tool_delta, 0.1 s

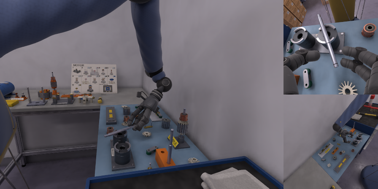R -27 347 632, -55 71 -44, -29 33 90, 46, tips 0 -35 159, 15 33 160, -15 34 161. Base. Camera 417, 1 28 96, 100 -4 0

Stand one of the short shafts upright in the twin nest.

R497502504500499500501t500500500i500500500m500500500 B500500500
